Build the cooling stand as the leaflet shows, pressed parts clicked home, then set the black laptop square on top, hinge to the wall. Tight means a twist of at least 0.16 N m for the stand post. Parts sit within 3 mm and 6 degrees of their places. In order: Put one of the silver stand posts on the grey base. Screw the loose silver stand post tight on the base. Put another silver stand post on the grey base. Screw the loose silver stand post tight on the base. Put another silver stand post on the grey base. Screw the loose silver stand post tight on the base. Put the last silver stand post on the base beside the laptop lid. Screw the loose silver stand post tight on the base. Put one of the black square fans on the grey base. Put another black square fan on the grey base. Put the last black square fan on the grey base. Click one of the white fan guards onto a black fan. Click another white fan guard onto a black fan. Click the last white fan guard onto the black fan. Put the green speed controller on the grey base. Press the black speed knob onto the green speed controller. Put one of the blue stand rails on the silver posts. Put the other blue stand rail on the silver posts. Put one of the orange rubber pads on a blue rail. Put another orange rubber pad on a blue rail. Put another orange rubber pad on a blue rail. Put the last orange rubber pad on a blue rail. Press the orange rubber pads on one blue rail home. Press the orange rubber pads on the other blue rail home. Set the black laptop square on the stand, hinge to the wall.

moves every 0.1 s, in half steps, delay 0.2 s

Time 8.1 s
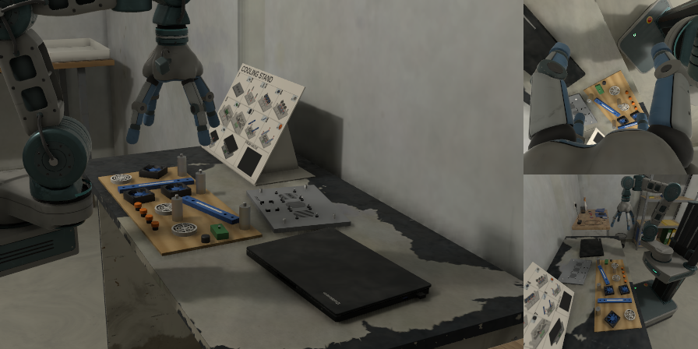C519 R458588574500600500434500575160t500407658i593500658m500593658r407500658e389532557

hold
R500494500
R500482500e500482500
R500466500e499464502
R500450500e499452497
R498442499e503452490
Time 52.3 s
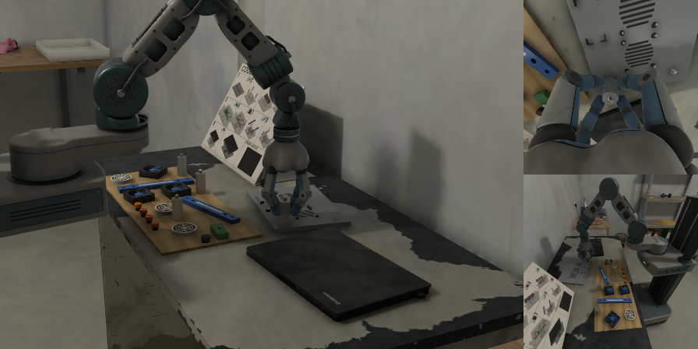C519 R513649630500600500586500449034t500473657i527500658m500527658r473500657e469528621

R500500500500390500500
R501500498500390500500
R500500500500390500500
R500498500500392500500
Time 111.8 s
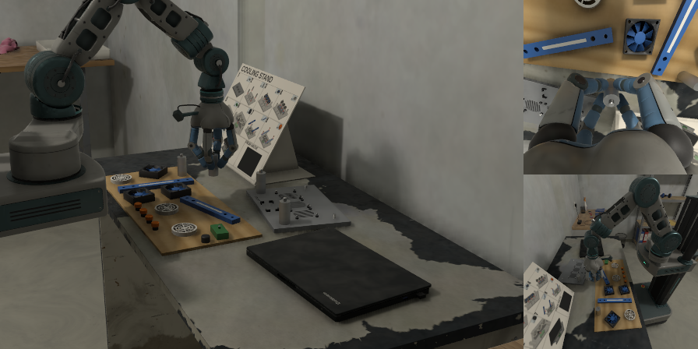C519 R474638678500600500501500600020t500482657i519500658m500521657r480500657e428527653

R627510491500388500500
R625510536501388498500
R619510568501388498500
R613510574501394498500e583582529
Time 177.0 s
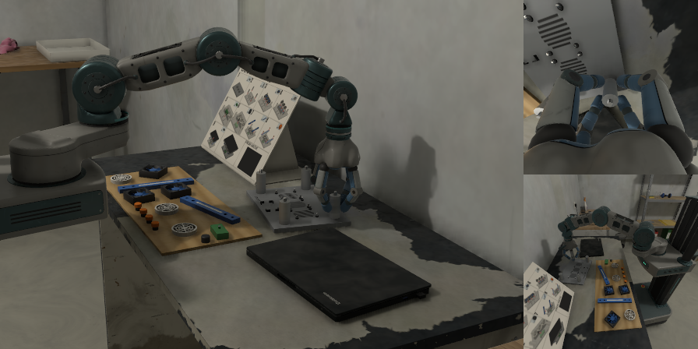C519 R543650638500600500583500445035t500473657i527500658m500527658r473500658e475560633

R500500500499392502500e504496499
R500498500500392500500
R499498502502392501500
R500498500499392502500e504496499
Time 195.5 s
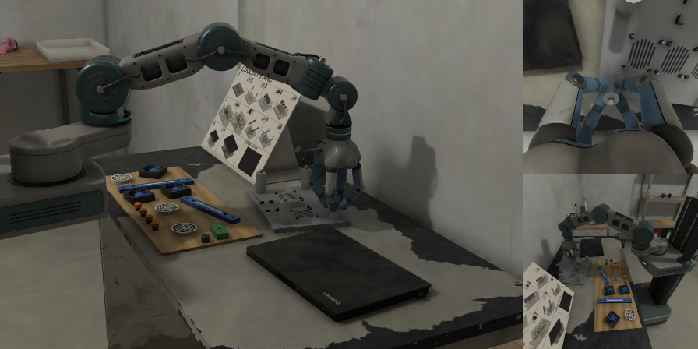C519 R543650638500600500553500585020t500480656i521500657m500519657r481500657e476558632

R499498502500608500500e495512503
R499498502500608500500
R501498503501608498500
R501498503501608498500
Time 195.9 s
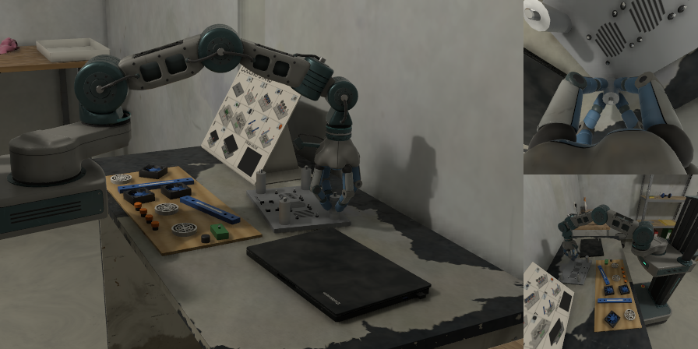C519 R543650638500600500597501522020t500480656i521500657m500519657r481500657e476560633

R501498504500608500500
R501498504500608500500e497508503
R501498503501608498500
R501498503499610497500
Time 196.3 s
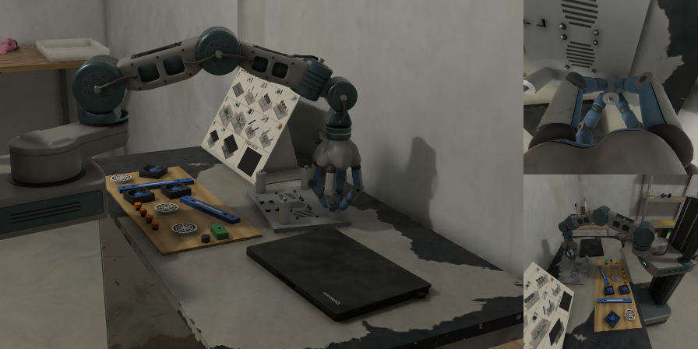C519 R543650638499600500585500447020t500480656i520500657m500519657r481500657e475561633

R503498503500610500500e497510501
R503498503500608500500
R503498503499608497500
R503500503499608497500
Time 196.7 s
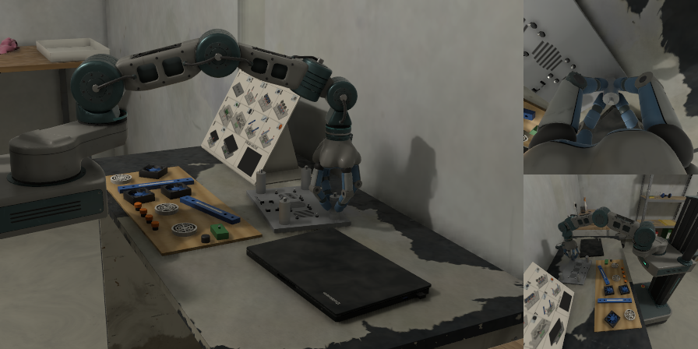C519 R543650638499600500522500402020t500480656i520500657m500519657r481500657e475563633

R501498503501608498500e496508501
R502498501501608498500
R502498501499610497500
R502500501498610499500
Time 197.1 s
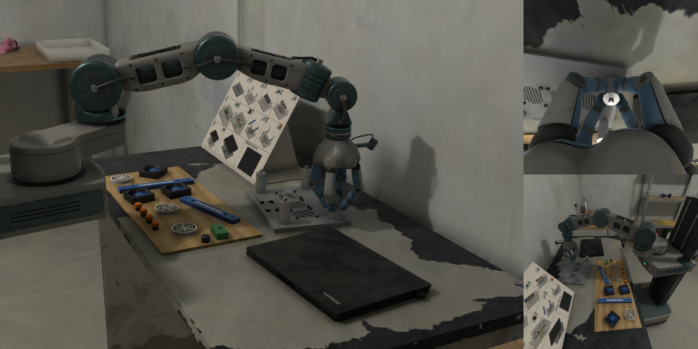C519 R543650638499600500447499415020t500480656i520500657m500520657r481500657e474564634

R502500501500602500500
R502498501501564498500e497508501
R502498501501526498500
R502498501500504500500
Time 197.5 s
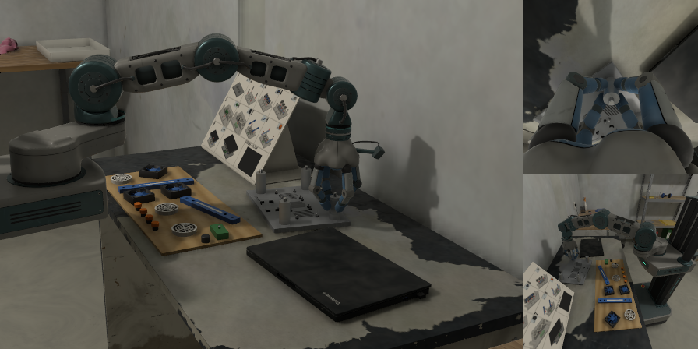C519 R543650638499600500404499473020t500480656i521500657m500520657r481500657e474565634

hold
hold
R502498501500492500500t500504498i491500496m500491496r509500496
R502498501500480500500t500501500i499500500m500500499r499500500
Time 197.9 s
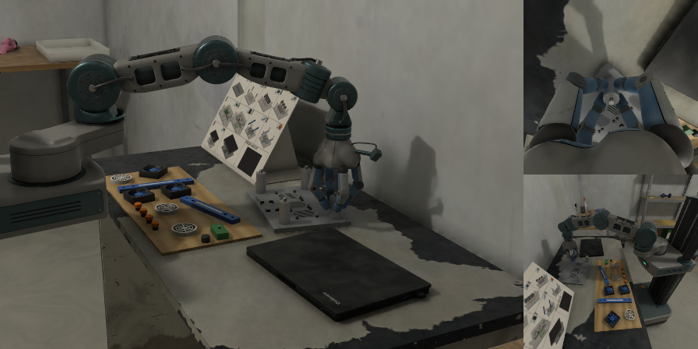C519 R543650638499600500402499478020t500480656i521500657m500520657r482500657e474565634

R502498501500446500500t500498500i502500500m500502500r498500500
R502500501501410498500t500496500i504500500m500504500r496500500
R500500500500390500500t500496500
R499500497500388500500r497500500e503496499
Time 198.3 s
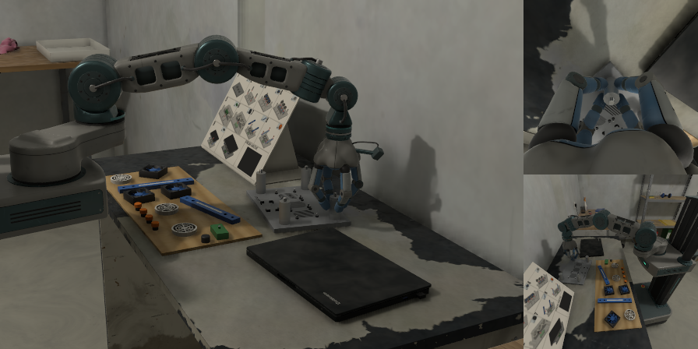C519 R543650638500600499411499453024t500479657i523500657m500522657r479500657e474564634

R501500498500388500500m500502500r497500500
R500500500500388500500t500498500i501500500r497500500
R500498500499388502500i501500500m500502500r497500500e500496500
R500500500499388502500i502500500
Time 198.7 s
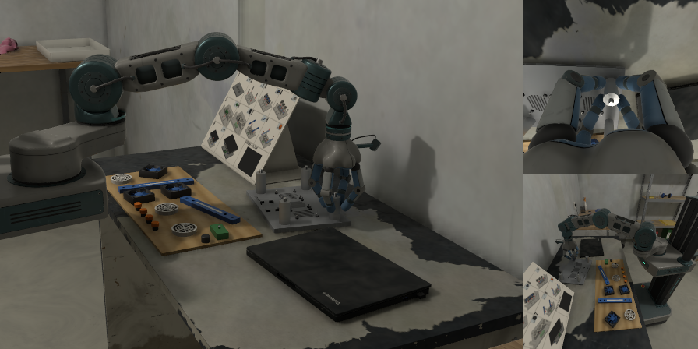C519 R543650638500600499473500404030t500476657i525500657m500525657r476500657e474562634

R500500500501388503500
R500500500502388501500t500499500
R499500497500388500500t500499500e500498500
R500498500500388500500t500499500
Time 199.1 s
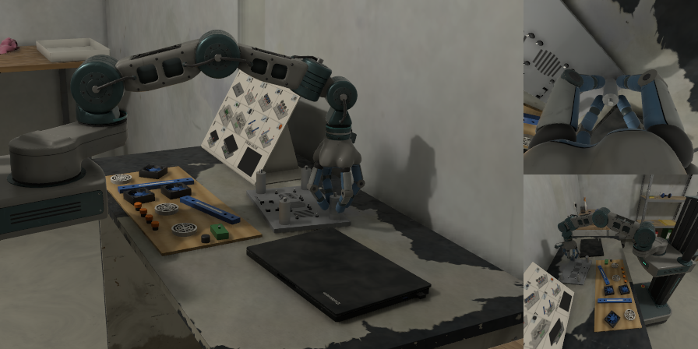C519 R543650638500600500551500414033t500474657i527500657m500526657r474500657e475561633

R499500502499388502500t500500501
R501500498499388502500
R500500500500388500500
R499498502500388500500e502496501
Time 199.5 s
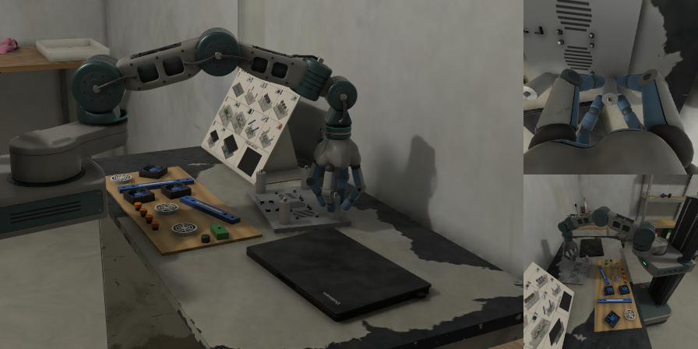C519 R543650638500600499597500477034t500473657i527500657m500526657r473500657e476560633

R500498500500388500500
R500500500499388502500
R500500500499388502500
R500500500500388500500e503494499
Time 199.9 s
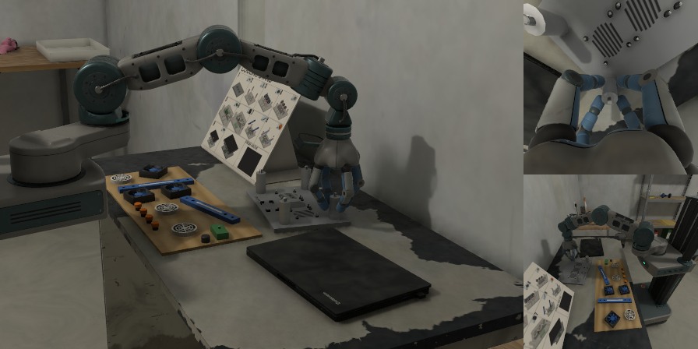C519 R543649638500600500583500555034t500473658i527500657m500526657r473500657e476558632

R500500500500388500500
R498498499500388500500
R500500500499388502500
R501500498499390502500e503498499
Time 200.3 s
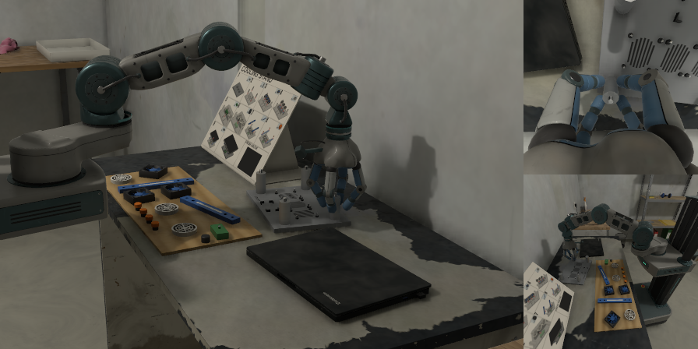C519 R543650638500600499517500598034t500473658i527500657m500526657r473500657e477557632

R499500502500390500500
R499498502500396500500
R500498500500432500500
R501500498
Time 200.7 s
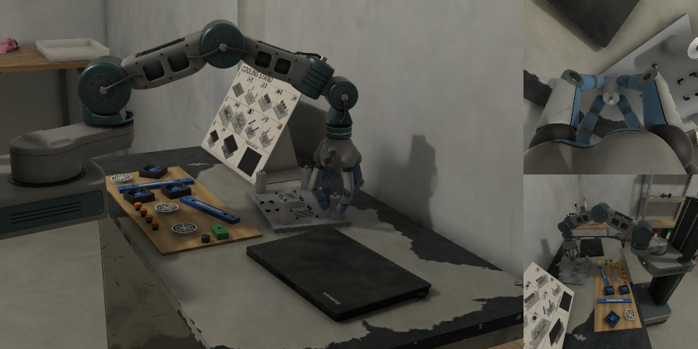C519 R543650639500600499442500581034t500473658i527500657m500526657r473500657e477555632

R500500500500496500500
hold
hold
R500500500500506500500t500511499i489500500m500489500r511500500
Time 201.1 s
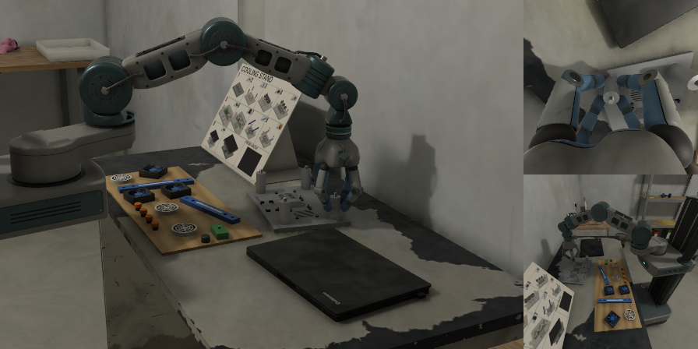C519 R543649638500600499426500568034t500473658i527500657m500526657r473500657e478555631

R500500500500518500500t500511499
R500500500500552500500t500503500i497500500m500498500r502500500
R500500500500588500500t500502498i495500497m500495497r503500498e495508503
R499502502500606500500t500507496i488500493m500488493r510500494
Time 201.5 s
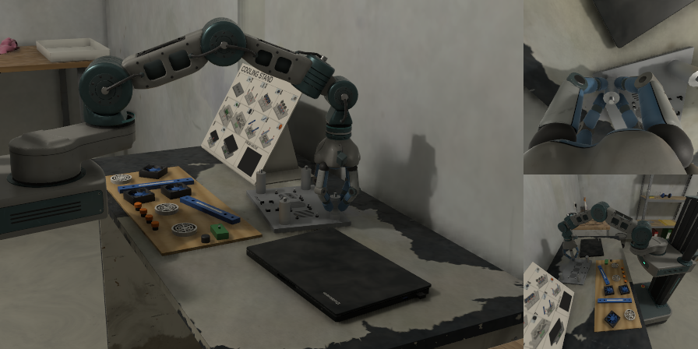C519 R543649638500600499439500579022t500480658i522500658m500521658r480500658e478555631

R499500502501610498500t500511494i483500490m500483490r516500491
R500500500501610498500i485500492m500485492r514500492
R499498502500610500500e492512504
R499498502500610500500r513500493
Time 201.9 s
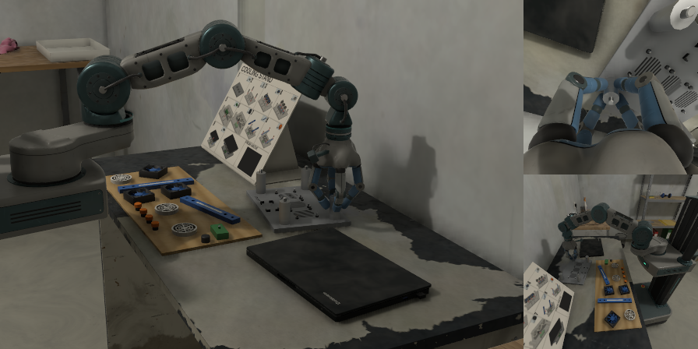C519 R543650638500600500512500599020t500480656i520500656m500520656r481500656e477556632

R499498502500606500500
R499498502500588500500
R501498503500570500500
R501498503500562500500
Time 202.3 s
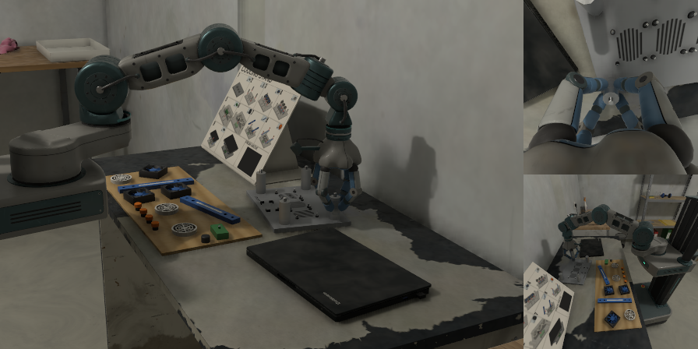C519 R543650638500600500576501565020t500480656i520500656m500520656r481500656e476558632

R501498503501560498500
R501498503501560498500e495506503
R501498503500558500500
R501498503500558500500
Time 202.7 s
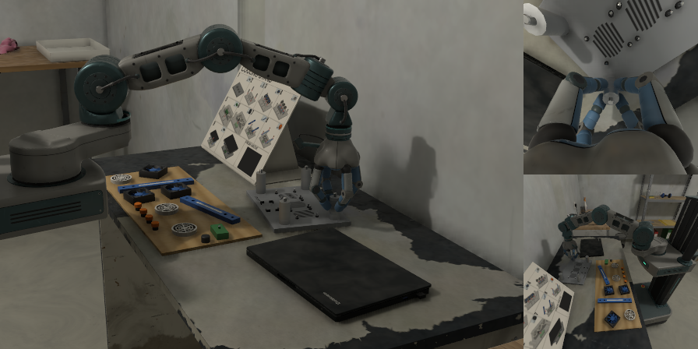C519 R543650638500600500596500526020t500480656i520500656m500520656r481500656e476559633

R501498503500558500500
R500500500500498500500
hold
hold
